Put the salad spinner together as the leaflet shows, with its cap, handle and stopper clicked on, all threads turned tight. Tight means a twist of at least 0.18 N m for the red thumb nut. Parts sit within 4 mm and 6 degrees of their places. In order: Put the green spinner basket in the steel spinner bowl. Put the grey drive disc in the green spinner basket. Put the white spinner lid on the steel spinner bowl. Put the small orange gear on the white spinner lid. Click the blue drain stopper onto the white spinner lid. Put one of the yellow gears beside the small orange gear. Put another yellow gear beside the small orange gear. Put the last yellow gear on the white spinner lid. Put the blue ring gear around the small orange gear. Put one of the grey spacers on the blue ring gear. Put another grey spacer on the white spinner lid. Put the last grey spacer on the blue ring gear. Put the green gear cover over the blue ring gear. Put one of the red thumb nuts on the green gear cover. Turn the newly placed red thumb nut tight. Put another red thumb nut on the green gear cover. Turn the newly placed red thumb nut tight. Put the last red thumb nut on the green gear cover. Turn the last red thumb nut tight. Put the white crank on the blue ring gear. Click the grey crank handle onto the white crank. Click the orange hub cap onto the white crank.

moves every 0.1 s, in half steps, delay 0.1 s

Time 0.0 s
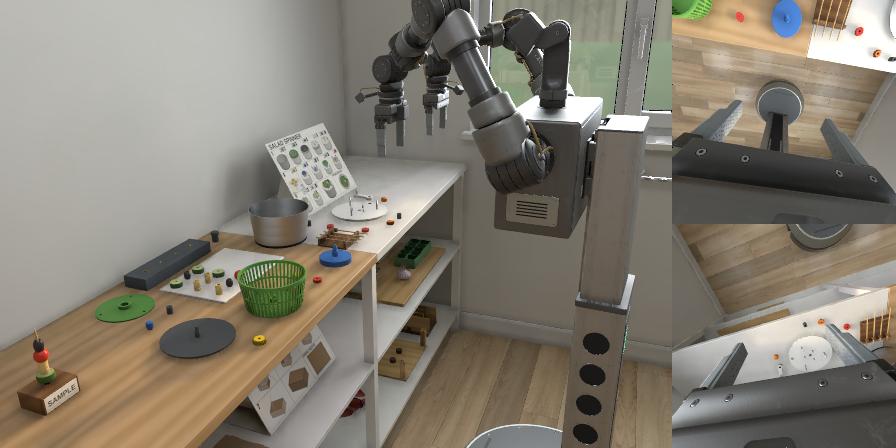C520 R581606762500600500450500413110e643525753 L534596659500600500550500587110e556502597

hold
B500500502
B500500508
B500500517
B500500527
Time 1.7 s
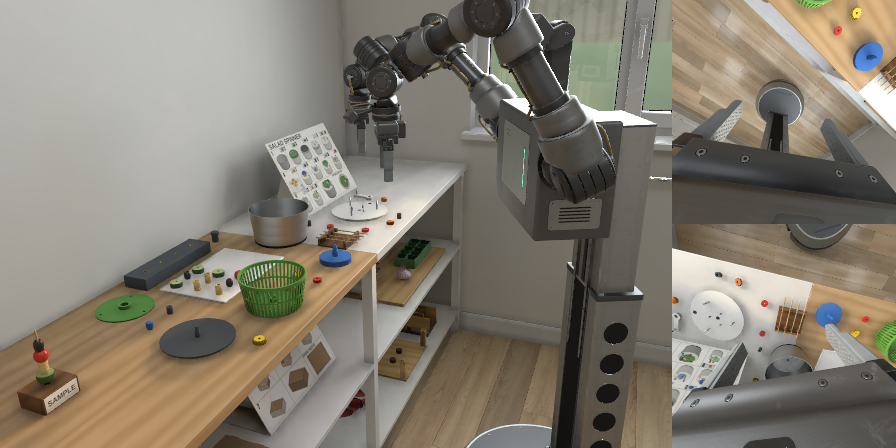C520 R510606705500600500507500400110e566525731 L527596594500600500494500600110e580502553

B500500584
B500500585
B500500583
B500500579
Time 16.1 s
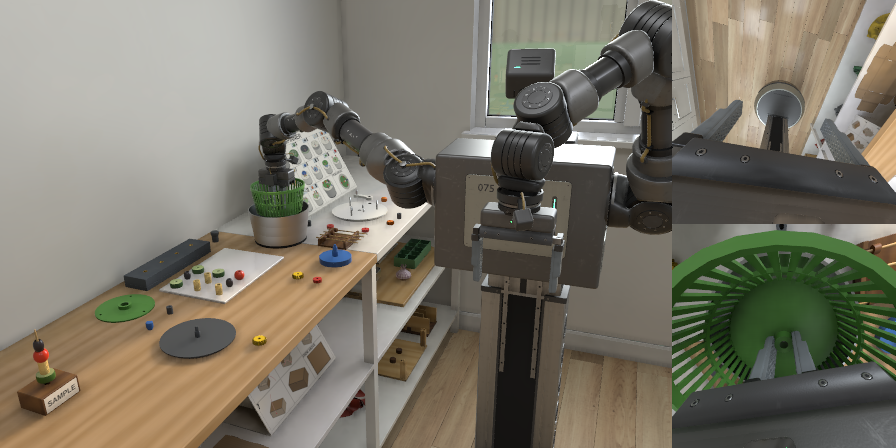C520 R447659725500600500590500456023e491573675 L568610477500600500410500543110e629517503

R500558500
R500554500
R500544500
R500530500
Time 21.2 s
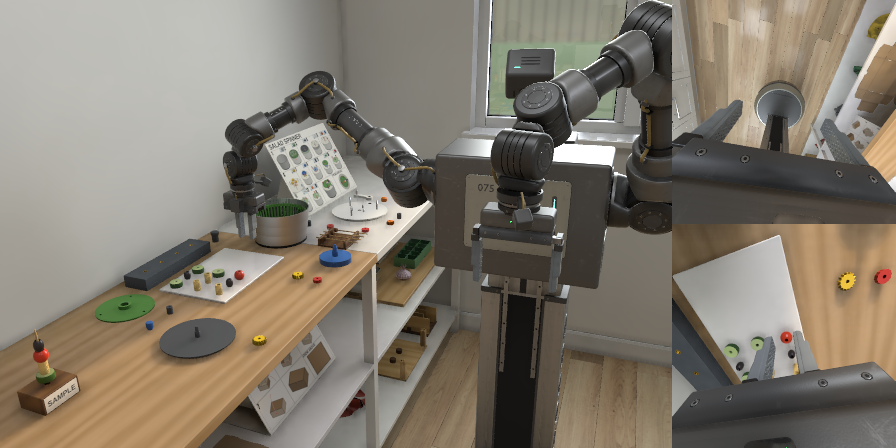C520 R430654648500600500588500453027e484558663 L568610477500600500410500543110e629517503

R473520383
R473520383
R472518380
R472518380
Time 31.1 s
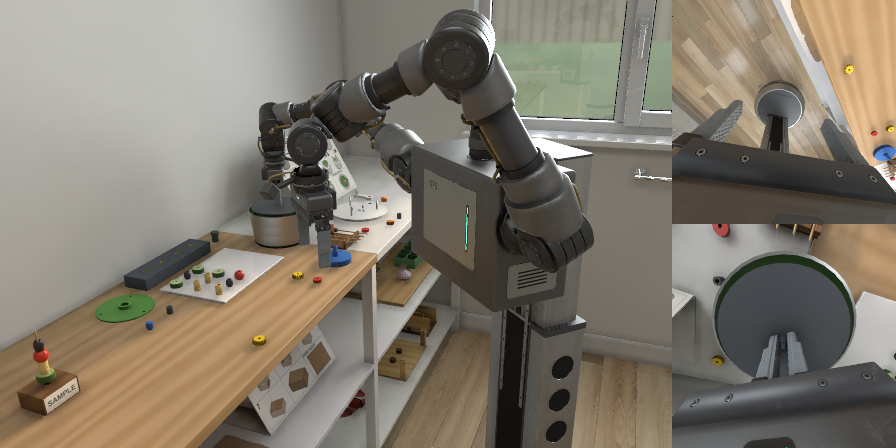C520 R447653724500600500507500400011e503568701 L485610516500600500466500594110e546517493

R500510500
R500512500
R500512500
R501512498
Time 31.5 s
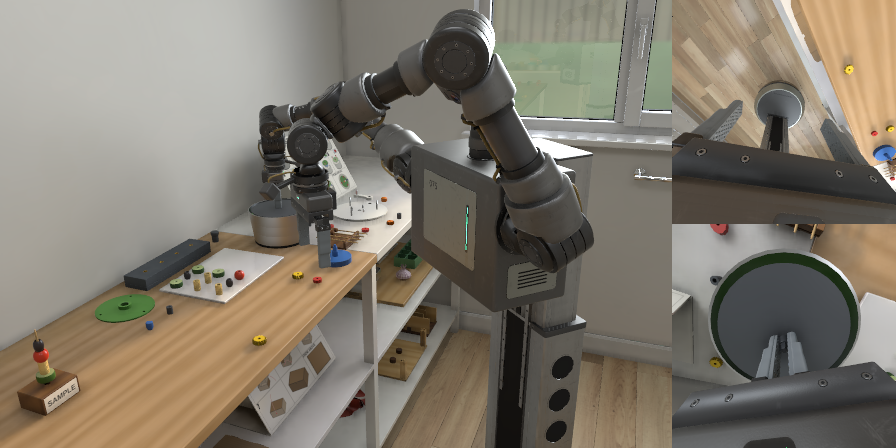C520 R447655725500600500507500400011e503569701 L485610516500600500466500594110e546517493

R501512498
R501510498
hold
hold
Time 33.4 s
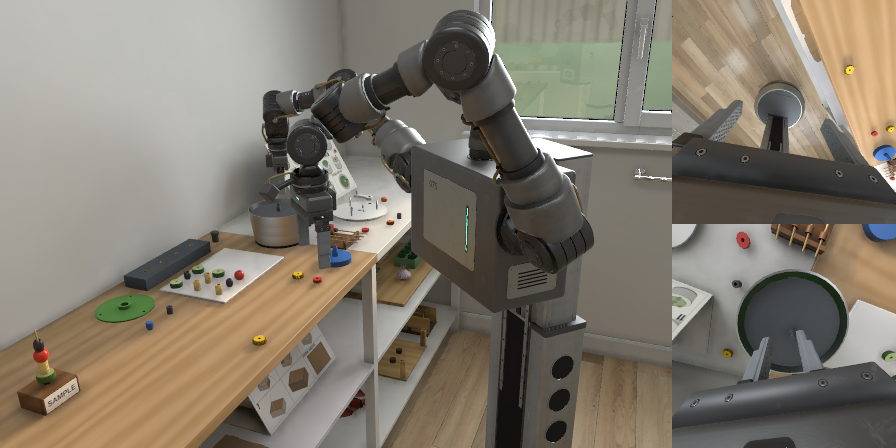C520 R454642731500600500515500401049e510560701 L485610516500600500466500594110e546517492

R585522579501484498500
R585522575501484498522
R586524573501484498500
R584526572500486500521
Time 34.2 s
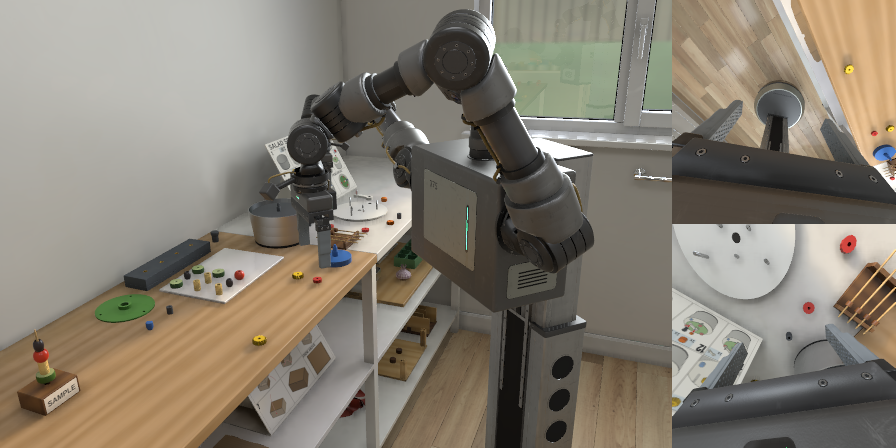C520 R487652761500600499535499406110e523568710 L485610516500600500466500594110e546517492

R581534573502484501500
R580534570502484501500
R579532570500486500500
R572532565501486498500
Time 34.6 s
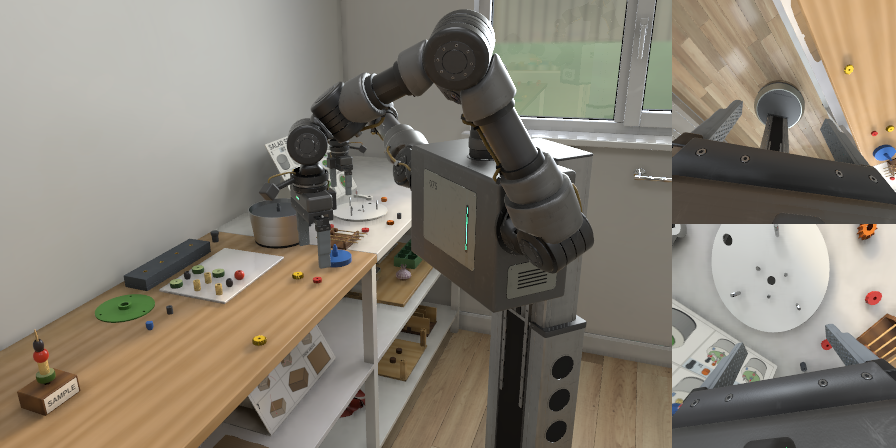C520 R502659775500600500545500411110e525579713 L485610516500600500466500594110e546517492

R557528554501488498500
R539520535503492499500
R521510518
hold
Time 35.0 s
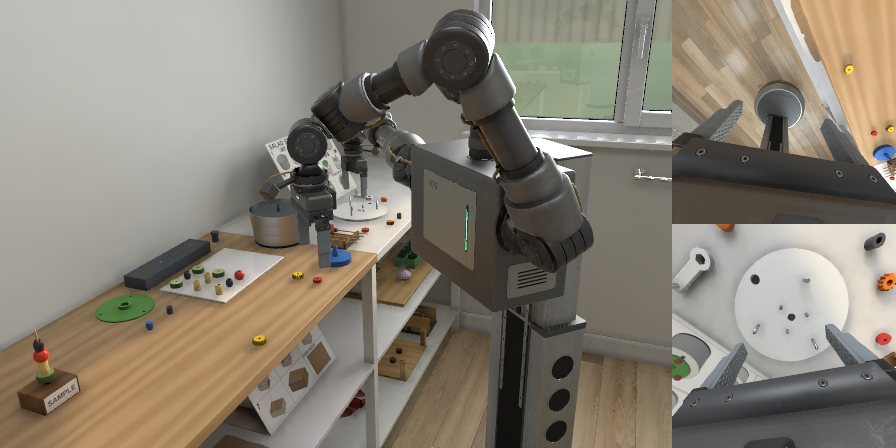C520 R512664785500600500551500414110e525588715 L485610516500600500466500594110e546517492

hold
R500500500
hold
hold
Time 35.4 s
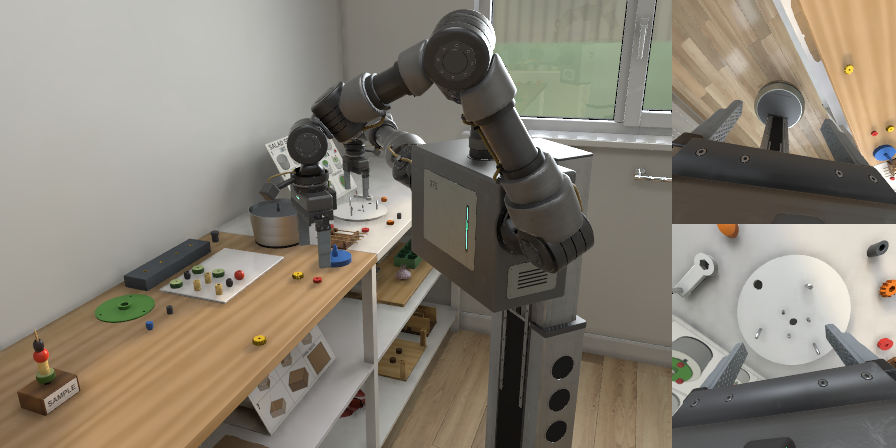C520 R513664785500600500551500414110e525589715 L485610516500600500466500594110e546517492

R500514500
R500530500
R498552499
R497564501
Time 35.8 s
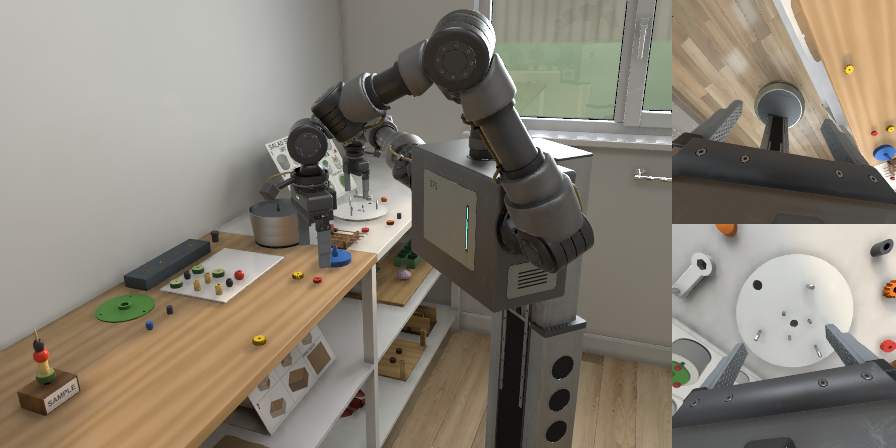C520 R513668785500600500551500414110e525592715 L485610516500600500466500594110e546517493

R498560499
R500546500
R501524498500500500500
hold
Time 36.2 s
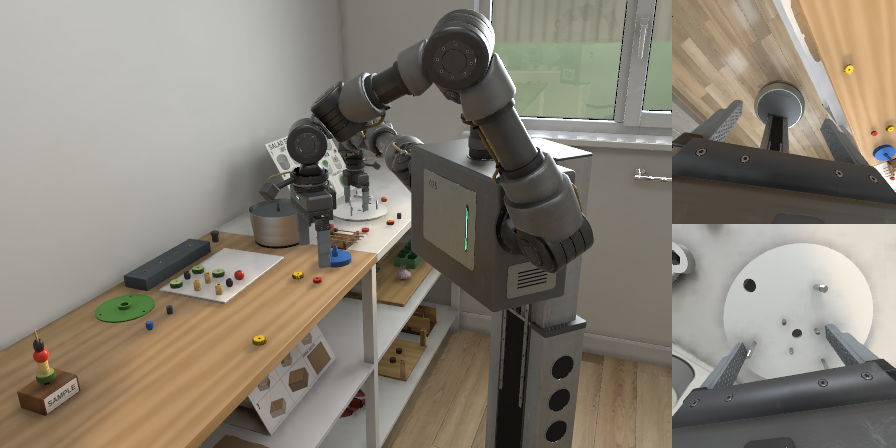C520 R512679785500600500551500414110e526597716 L485610516500600500466500594110e546517493

R500498500
R500498500500500500460
R500500500500500500460
R502500501500500500460
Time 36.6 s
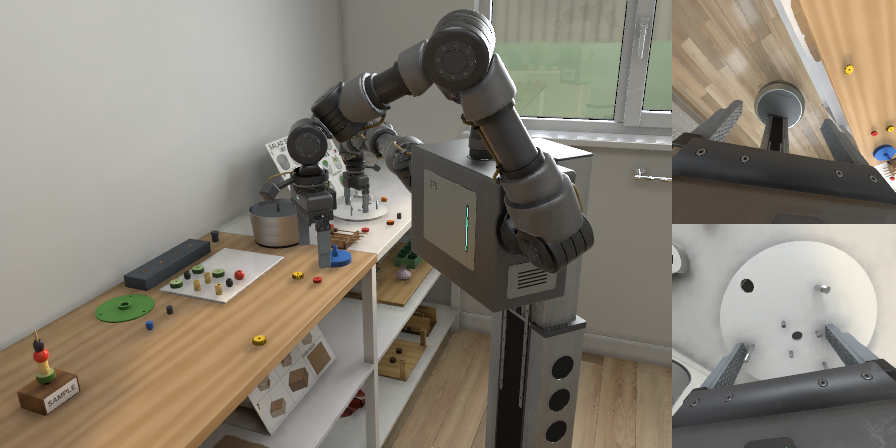C520 R512679785500600500551500414110e526597716 L485610516500600500466500594110e546517492

R502498501500500500460
R500498500500500500490
R500498500500500500490
R501498498500500500490
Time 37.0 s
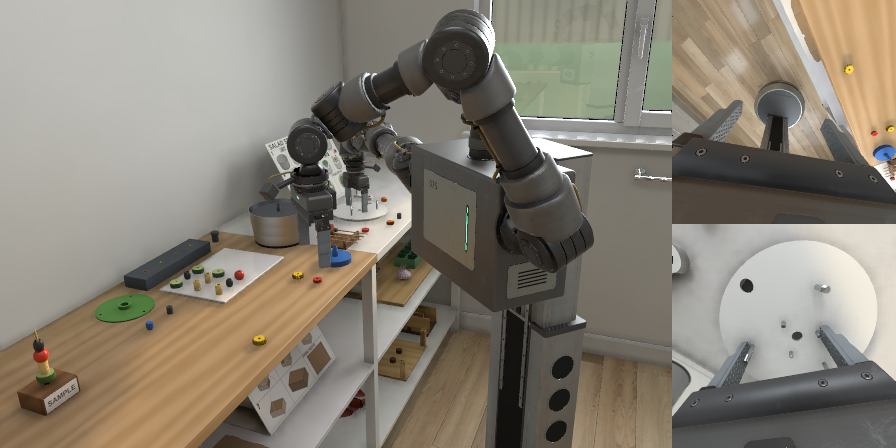C520 R512679785500600500551500414096e526598716 L485610516500600500466500594110e546517493

hold
hold
R500498500
hold
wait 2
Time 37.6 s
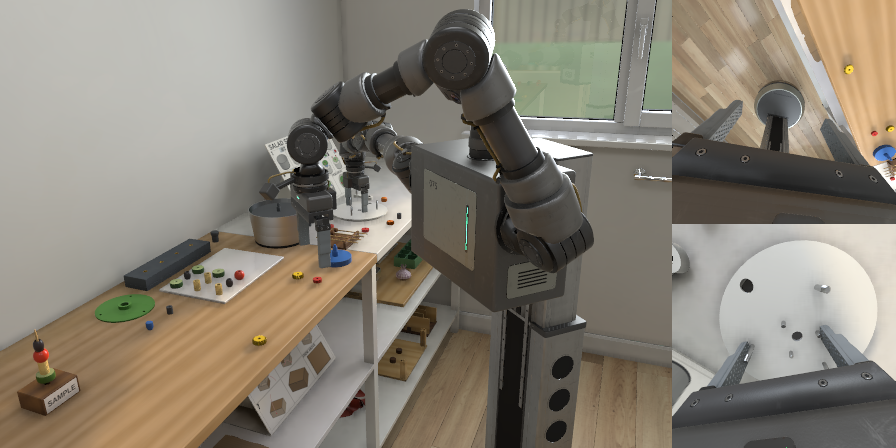C520 R512679785500600500551500414096e526598716 L485610516500600500466500594110e546517493

hold
hold
hold
R503496499
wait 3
R501480498
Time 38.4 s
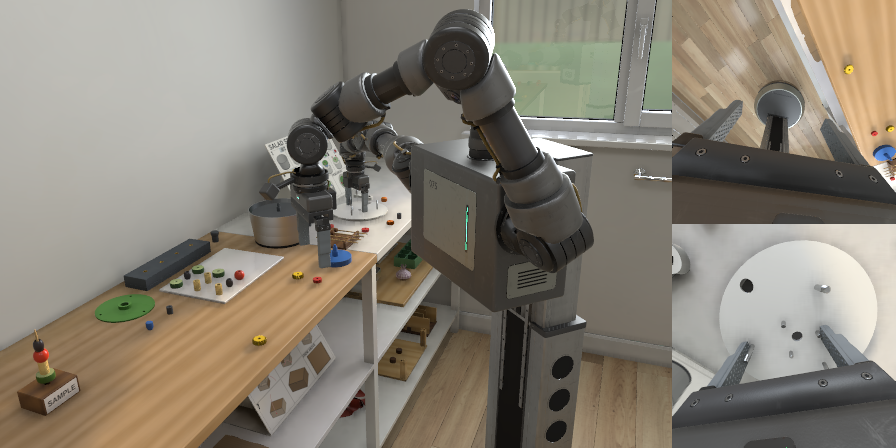C520 R513679785500600500551500414096e526597716 L485610516500600500466500594110e546517493

R501456498
R503424499
R498402495
R481396483e491424490
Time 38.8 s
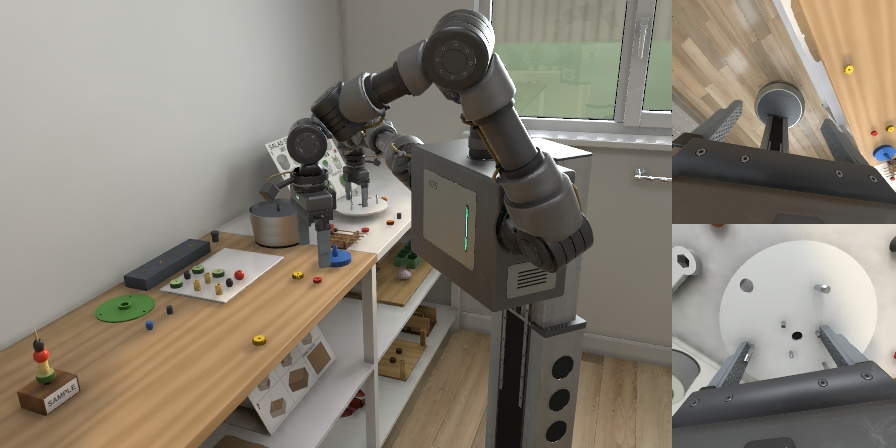C520 R513670786500600500551500414096e525591715 L485610516500600500466500594110e546517493

R459402464e492406483
R435422445499498502500
R420436434
R411444428499498502500
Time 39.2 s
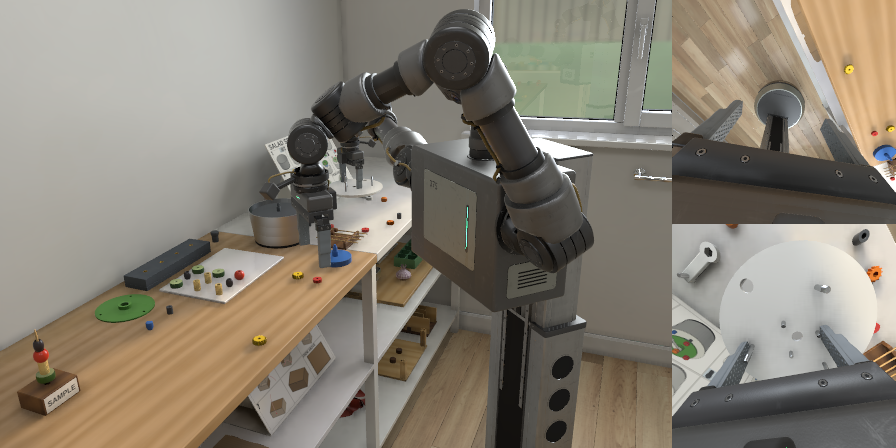C520 R504652778500600500552500414096e523573711 L485610516500600500466500594110e546517493

R412450426500498500500
R410460425
R408472422497498501500
R406484421497498501500
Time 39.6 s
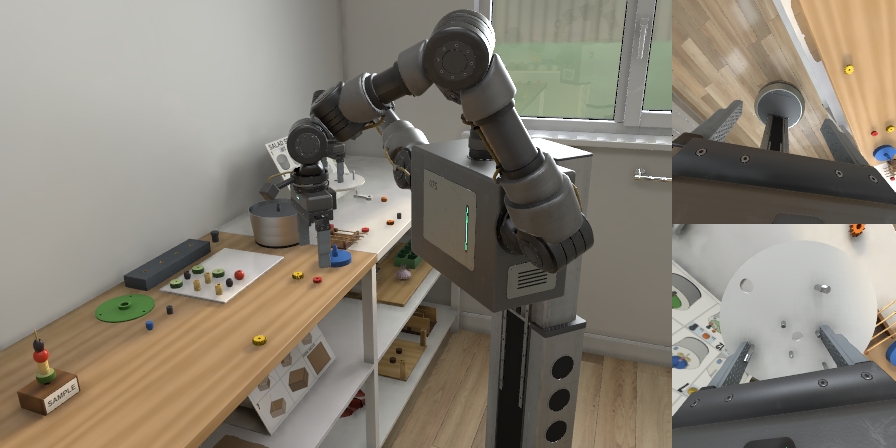C520 R487644764501600501553500415096e519562706 L485610516500600500466500594110e547517493

R406492421
R405496423500498500500
R406498421
R406500421499498502500
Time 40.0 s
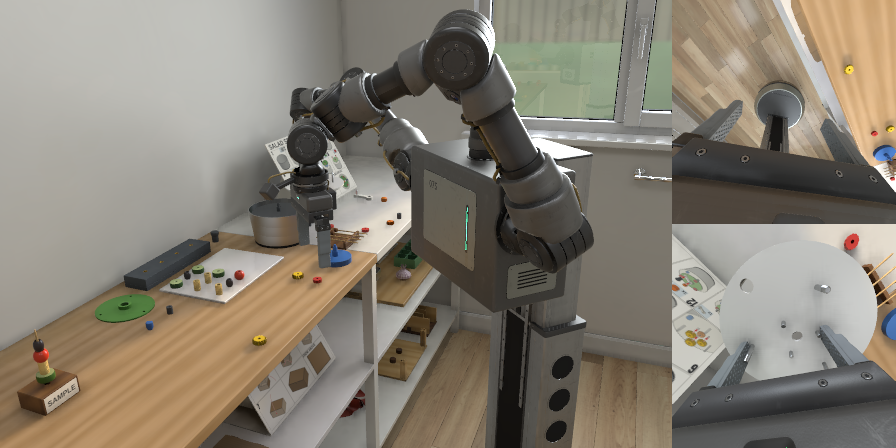C520 R469642749501600501554500416096e512559701 L485610516500600500466500594110e547517493

R406500421
R409502425499498502500
R417506431
R441518450
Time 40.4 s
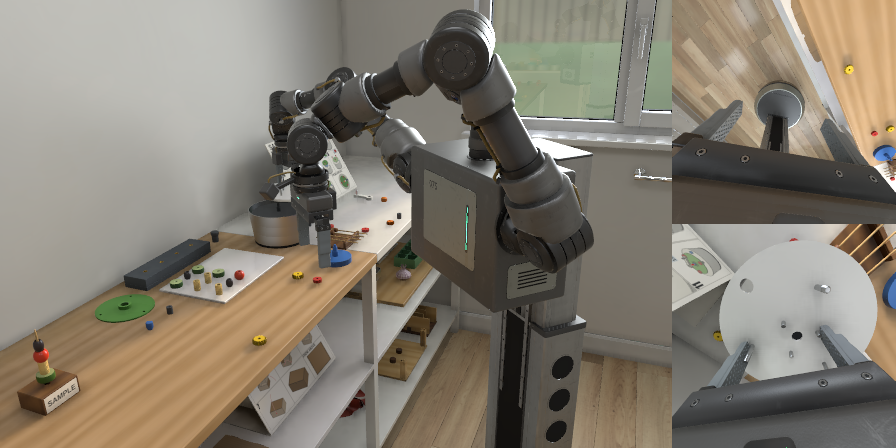C520 R451643734500600501555500416096e502559695 L485610516500600500466500594110e547517493

R466526472
R487522490
R496510498
hold
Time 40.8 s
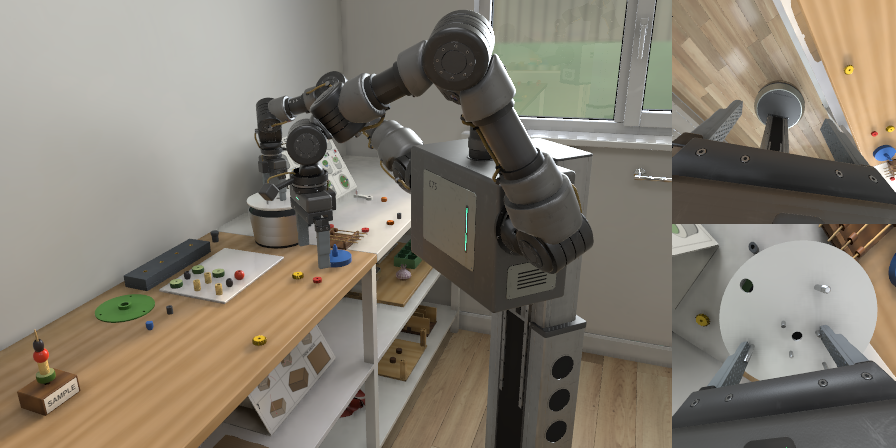C520 R444647728500600500555500416096e498561695 L484610516500600500466500594110e546517493

R503498499
hold
hold
hold
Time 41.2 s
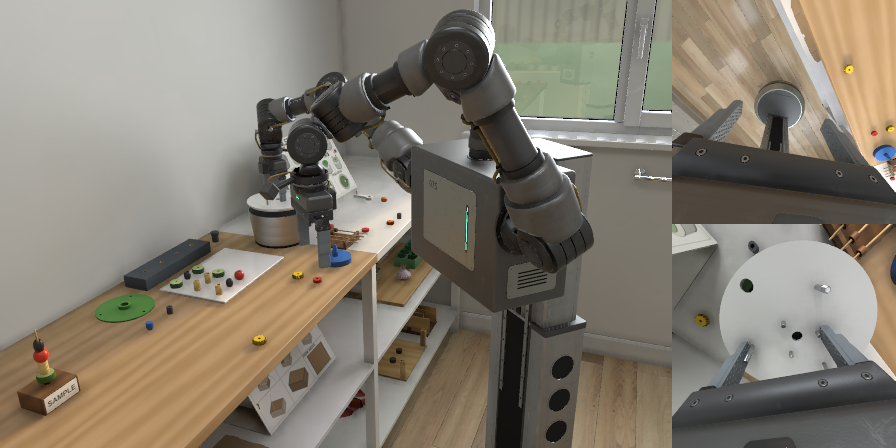C520 R444647728500600500555500416096e499561695 L485610516500600500466500594110e546517493

R500500500
R501502498498500499500
R499504497
R501508498
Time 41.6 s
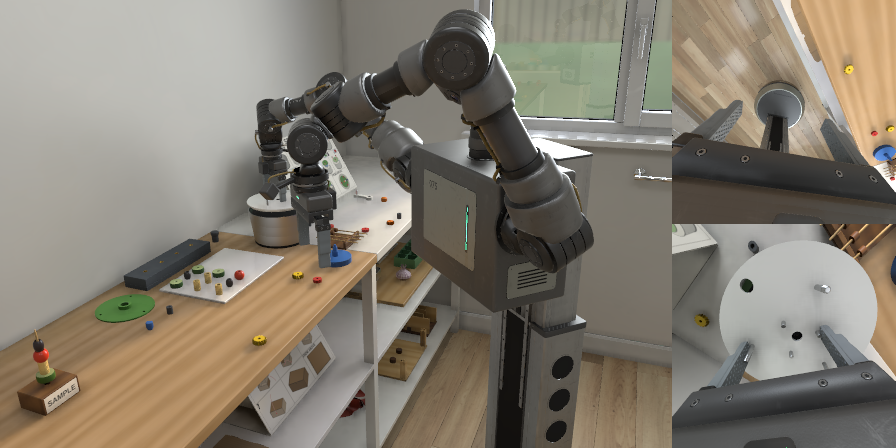C520 R445648728500600500555500416096e498562695 L485610516500600500466500594110e546517493

R500510500
R500510500
R501510498
R501510498
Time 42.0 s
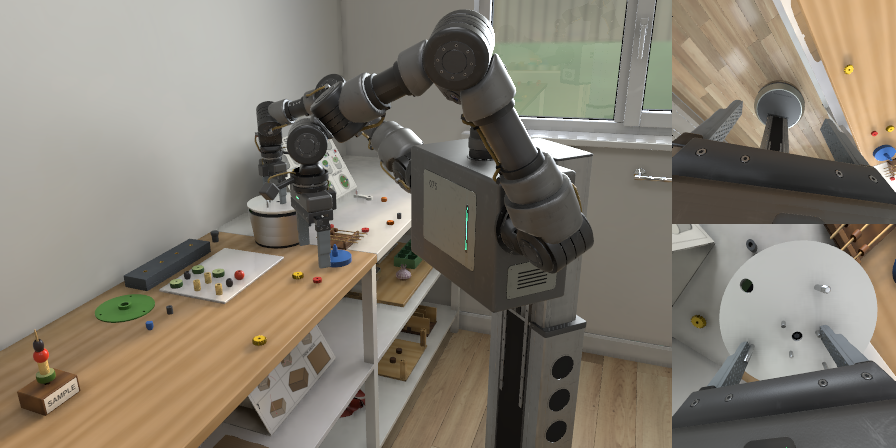C520 R444650728500600499555499416096e498563695 L485610516500600500466500594110e546517493

R501510498
R500510500
R500510500
R502510501
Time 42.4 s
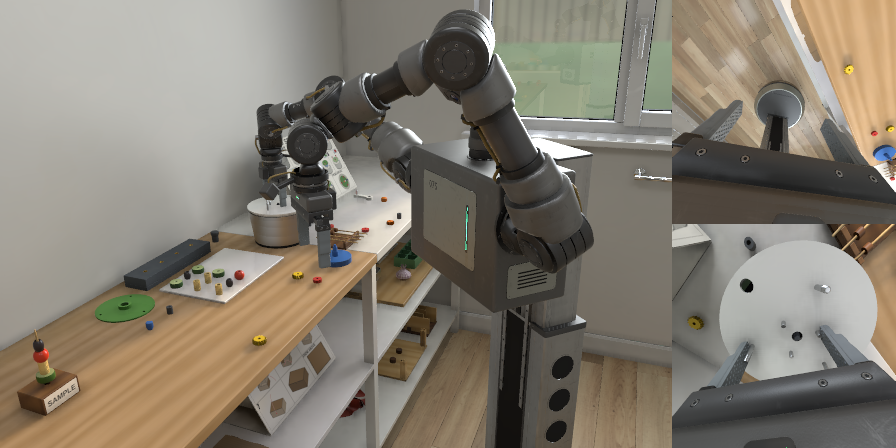C520 R444652728500600499555499416096e498564696 L485610516500600500466500594110e546517493

R503506499
hold
hold
hold
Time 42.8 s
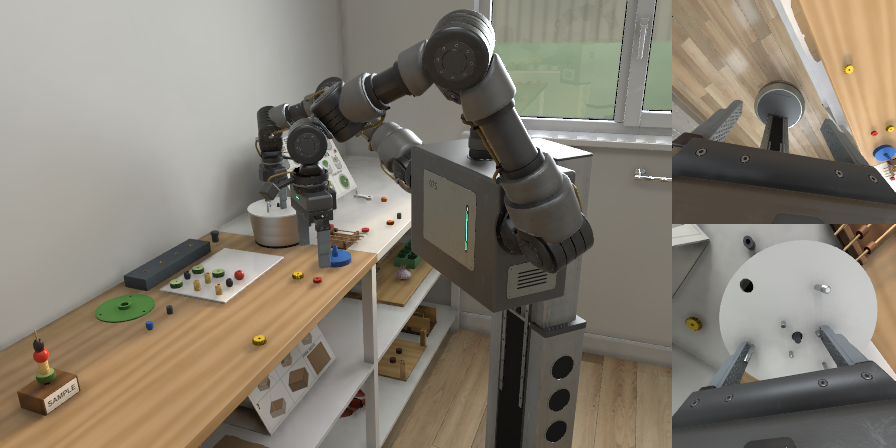C520 R444654728500600500555500416096e498565696 L485610516500600500466500594110e546517493

hold
hold
R500500500500500500510
hold
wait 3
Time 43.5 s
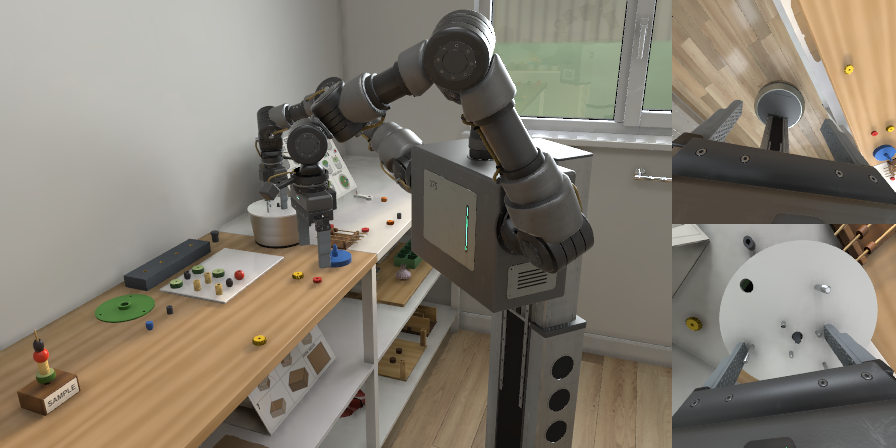C520 R444654728500600500555500416106e498565696 L485610516500600500466500594110e546517493

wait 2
R501482498
R501460498
R500428500
R508410501500500500483
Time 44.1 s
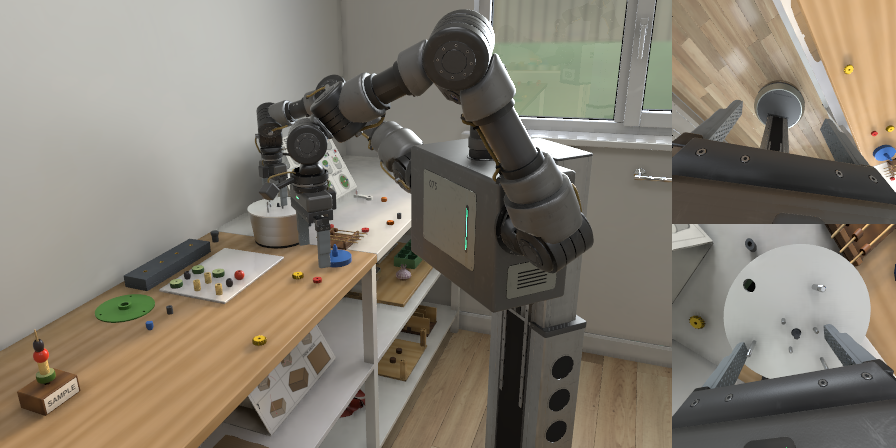C520 R444647728500600500555500416106e498561695 L485610516500600500466500594110e546517493

R541426507
R579460515500502500471e574460522
R607498521
R616518525500500500482
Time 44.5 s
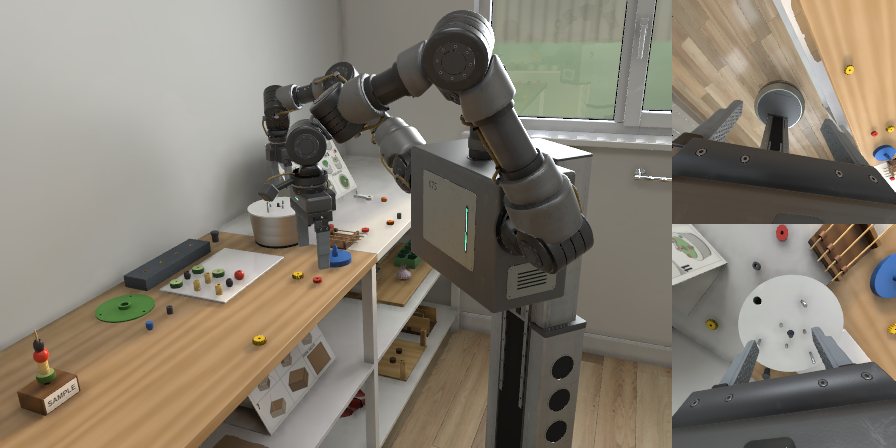C520 R456637731500600500554500416073e510553697 L484610516500600500466500594110e546517492

R617534523501500498500
R613536521501500498481
R611536521
R611536521
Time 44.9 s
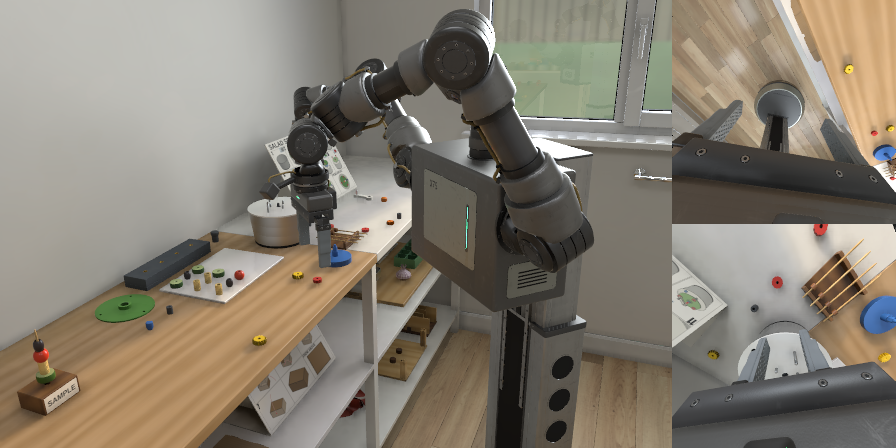C520 R479644736500600500554500416039e531554705 L485610516500600500466500594110e546517493

R615538522500502500500
R615540522
R612538523
R610538522
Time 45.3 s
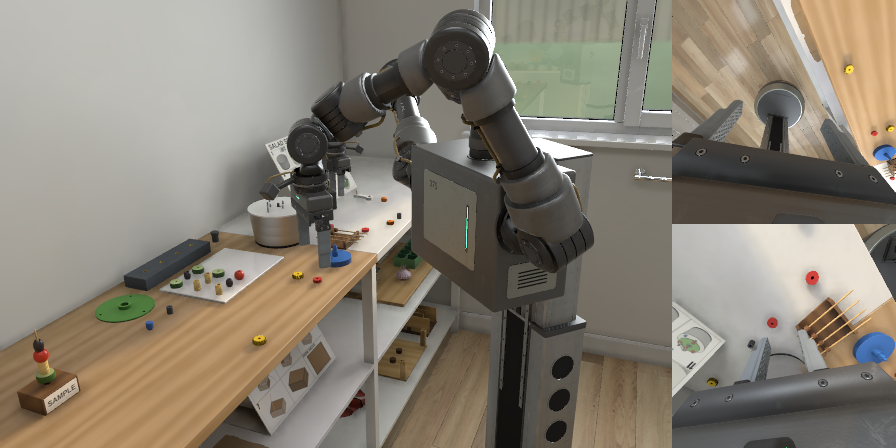C520 R501652740500600500554500416039e548555707 L485610516500600500466500594110e546517492

R611538521501502498500
R613538521
R613538521
R610538522
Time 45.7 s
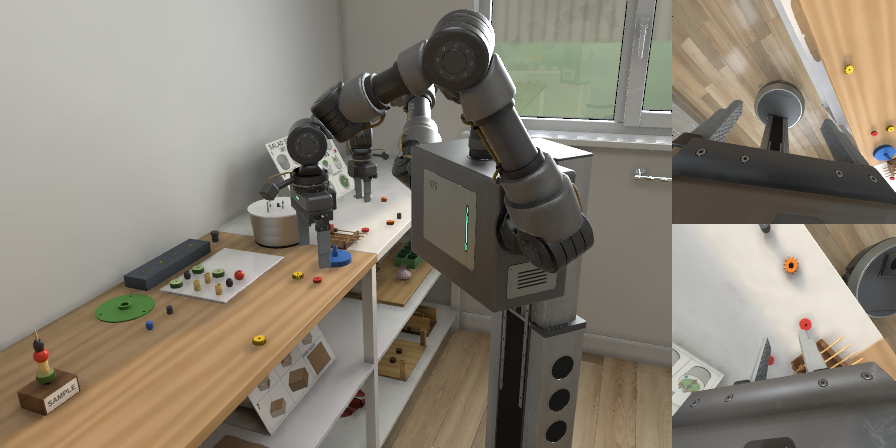C520 R522660745500600500553500415039e562557707 L485610516500600500466500594110e546517492

R607540521
R597540519
R565542511
R532540507
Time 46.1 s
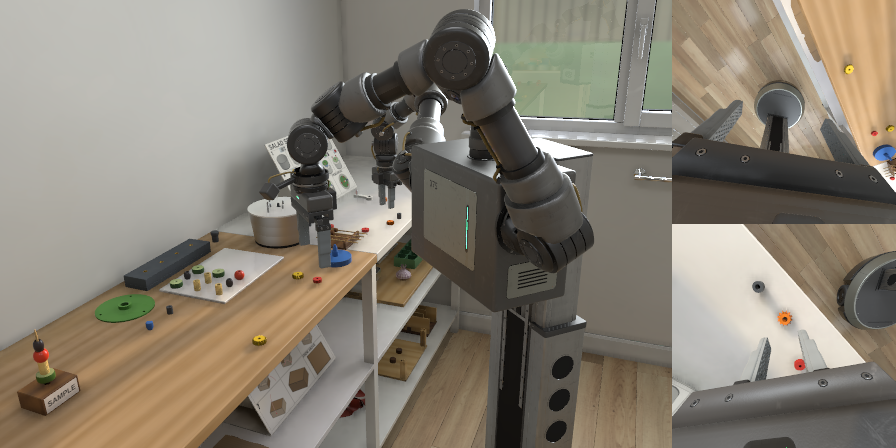C520 R541668748500600500553500415039e571561707 L485610516500600500466500594110e546517492

R507528503
hold
R501500498500502500500
hold
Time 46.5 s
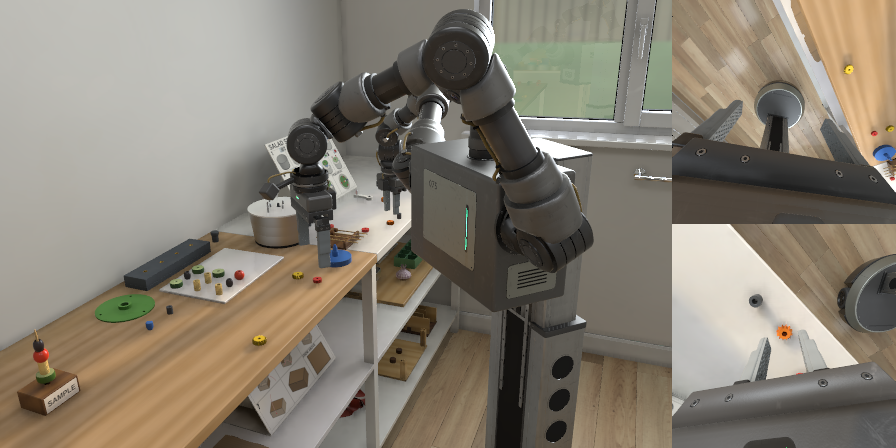C520 R541672749500600500553500415039e571563708 L484610516500600500466500594110e546517493

R501498498
R500502500500494500500
R497504501500486500500
R497506501500478500500
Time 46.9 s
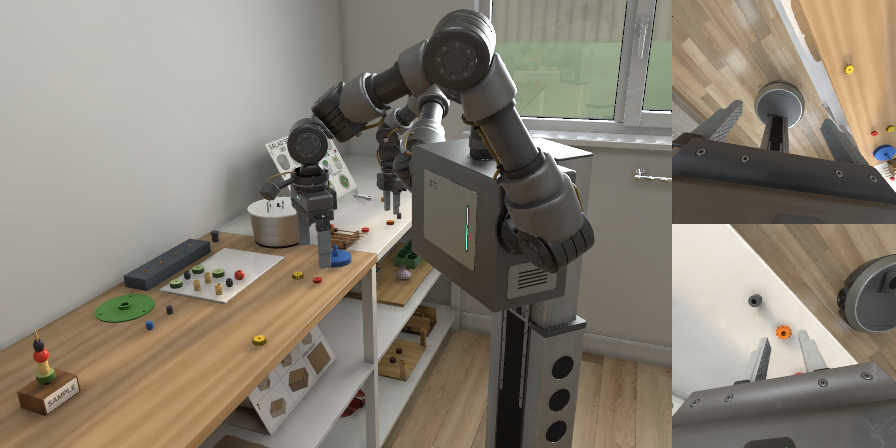C520 R542672749500600500556500417039e571563708 L485610516500600500466500594110e546517493

R497508501500472500500
R497508501500466500500
R498510499500462500500
R498512499500460500500
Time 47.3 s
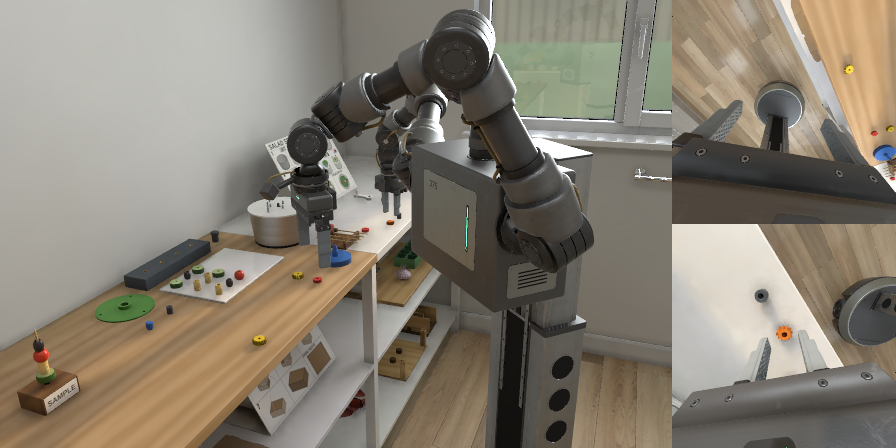C520 R541673749500600500572500431039e569563708 L485610516500600500466500594110e546517493

R500512500500460500500
R499512502500460500500
R500514500500462500500
R498522499500470500500
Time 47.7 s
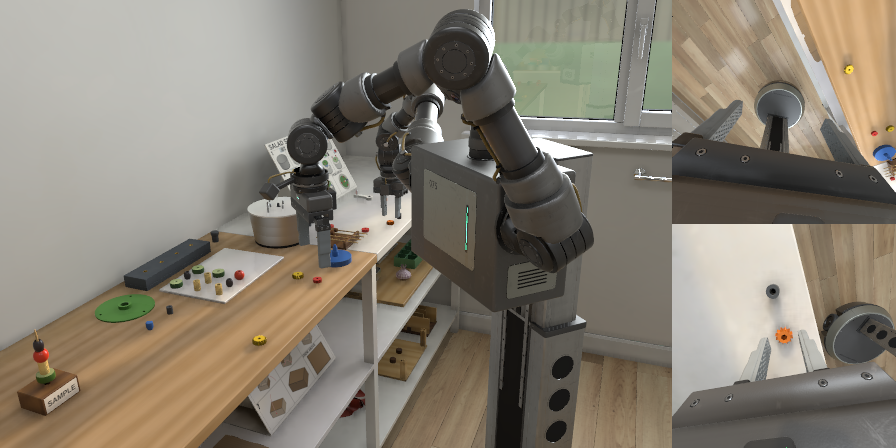C520 R541676749500600500588500452039e566563709 L485610516500600500466500594110e546517493

R500532500
R500532500
hold
hold
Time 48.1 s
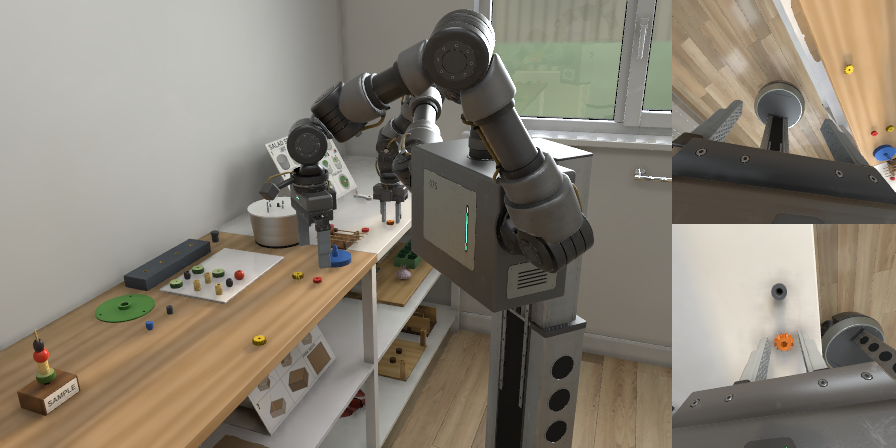C520 R541681749500600500591500459039e565567711 L485610516500600500466500594110e546517493

hold
R500498500502500501460
R500500500
hold
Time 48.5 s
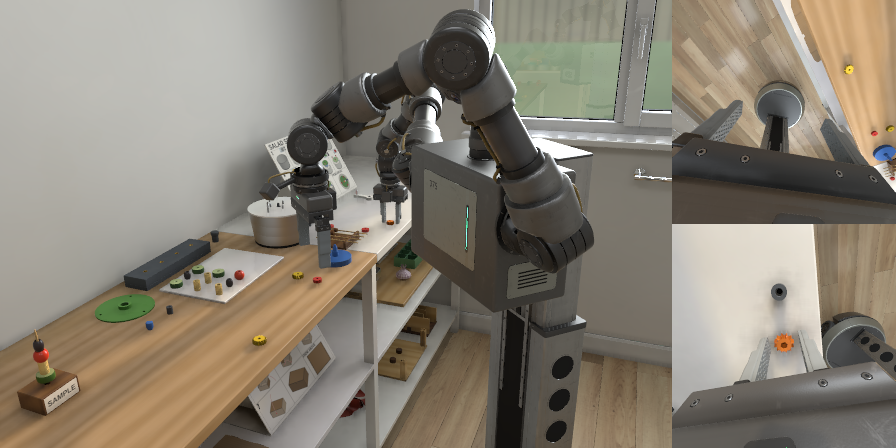C520 R541681749500600500591500459032e565566710 L485610516500600500466500594110e546517493

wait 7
R500502500
hold
hold
R498484499
R498460499
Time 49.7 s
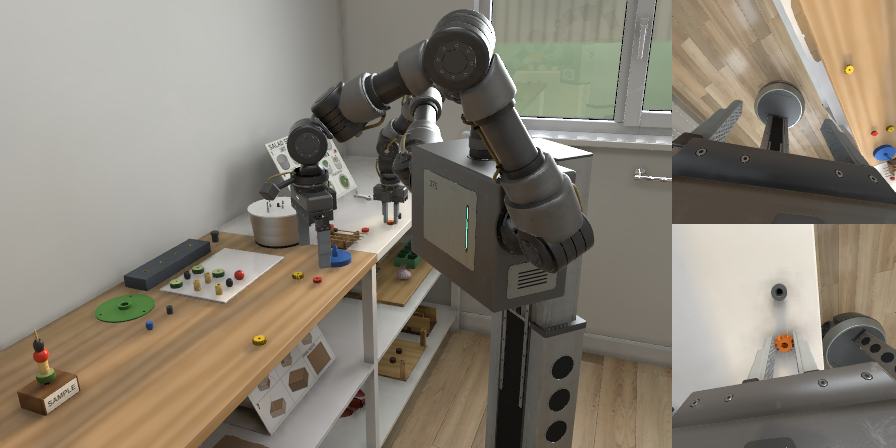C520 R541681749500600500591500459026e565566710 L485610516500600500466500594110e546517493

R500426500
R496404498
R471400492
R439414484
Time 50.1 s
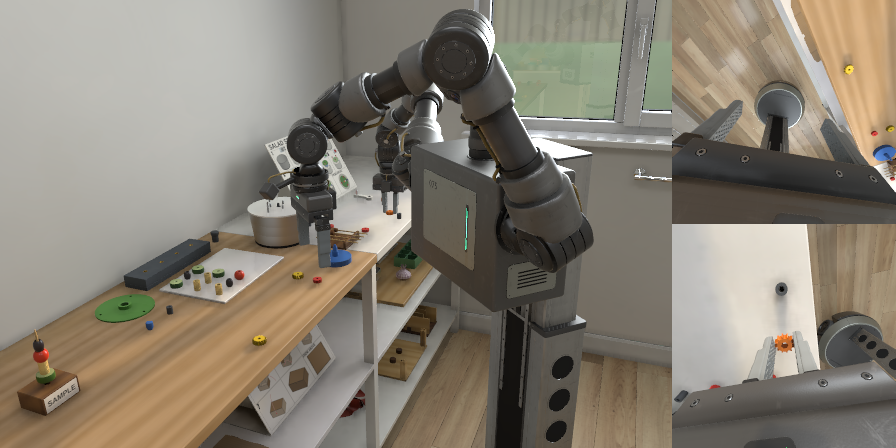C520 R540667749500600501591500458026e566555705 L485610516500600500466500594110e546517493

R409438477498500499500
R391456474498502499500
R383464472
R386466471
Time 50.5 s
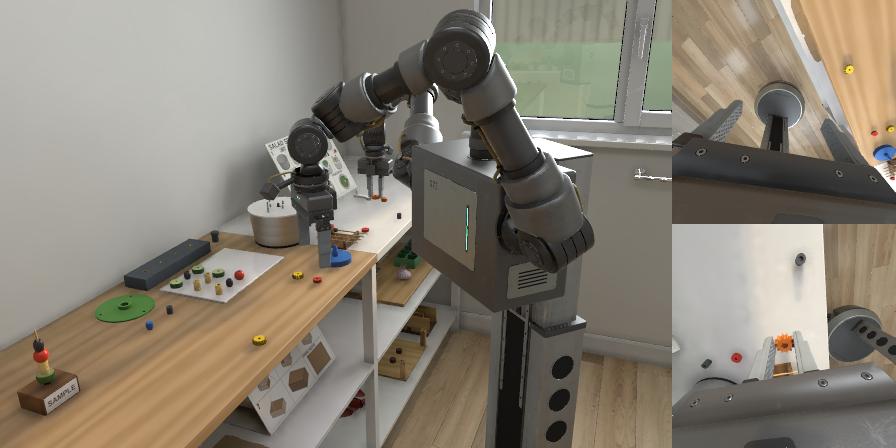C520 R522655745500600500591500458026e556549703 L485610516500600500466500594110e546517493

R386464471
R386464471
R383464472499502502500
R384466471
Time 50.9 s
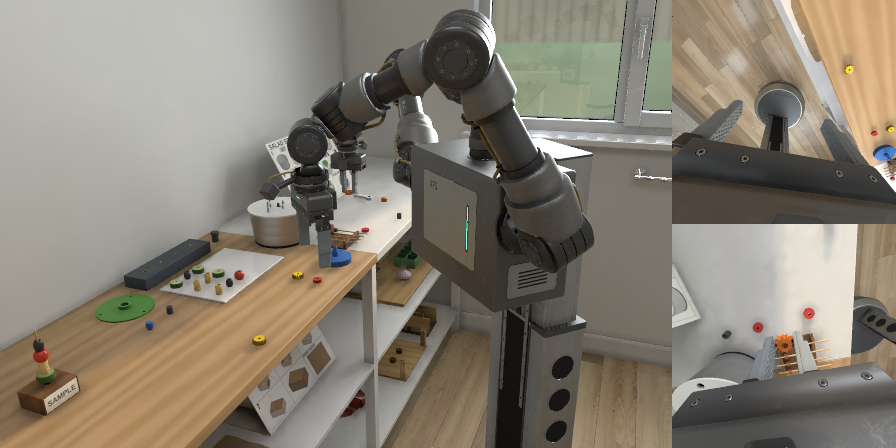C520 R500648739500600500591500458026e542547702 L485610516500600500466500594110e546517493

R384466471500502500500
R384466471
R384470471
R384474471
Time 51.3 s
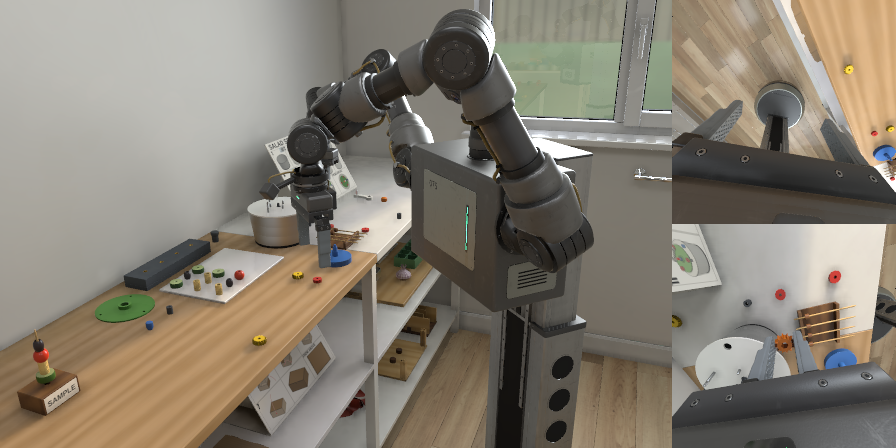C520 R477641733501600500590499457026e526548700 L485610516500600500466500594110e546517493

R384478471499502502500
R385486473
R399514475
R421542480
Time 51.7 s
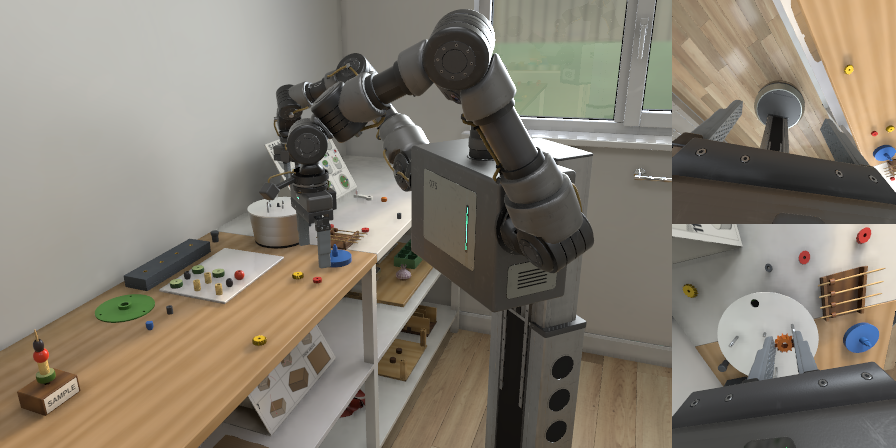C520 R455638727501600500590499456026e507551694 L485610516500600500466500594110e546517493

R457556490
R484550497
R500532500
hold
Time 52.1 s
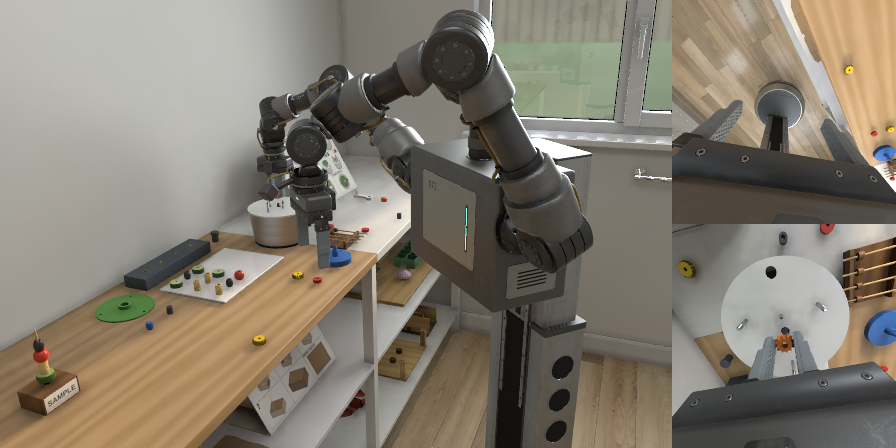C520 R447648725500600500590500456026e502557695 L484610516500600500466500594110e546517493

hold
hold
R500500500
hold
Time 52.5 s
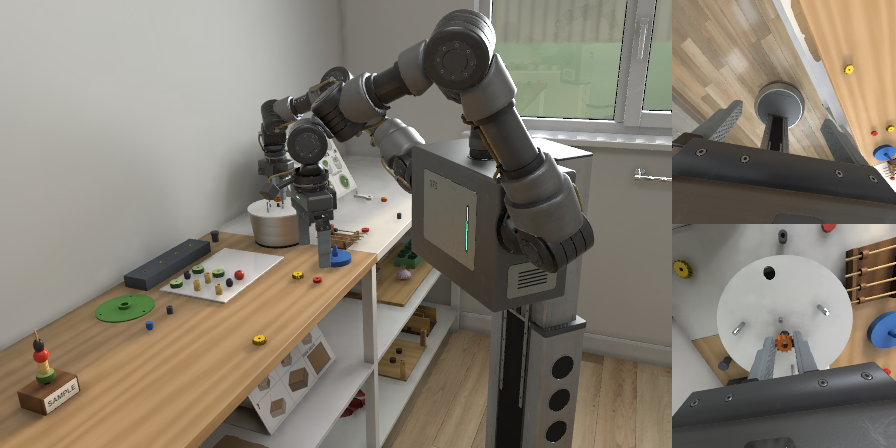C520 R447648725500600500590500456026e502557695 L485610516500600500466500594110e546517493

hold
R500502500500502500500
R501504498
R501506498
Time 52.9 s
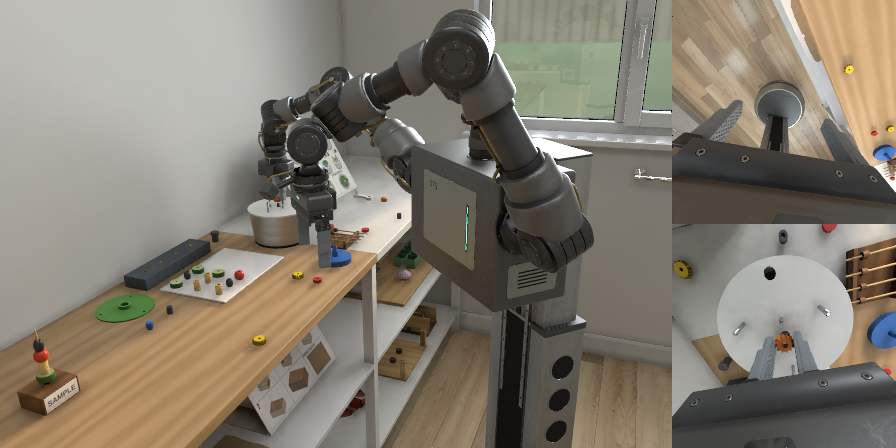C520 R447649725500600500589500455026e502558695 L485610516500600500466500594110e546517493

R500510500
R500512500
R500512500
R501512498
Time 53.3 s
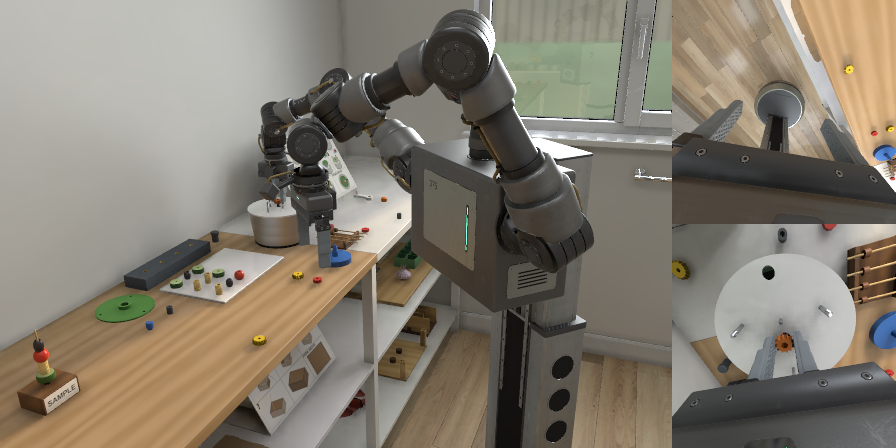C520 R447651725500600500589500455026e501559696 L485610516500600500466500594110e546517493

R500512500
R500512500
R500508500
hold
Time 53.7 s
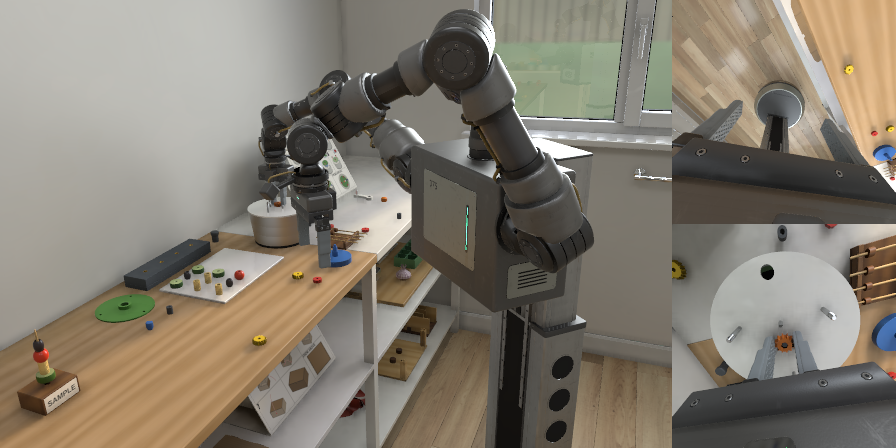C520 R447653725500600500589500455026e501560696 L485610516500600500466500594110e546517493

hold
R500504500500500500510
hold
hold
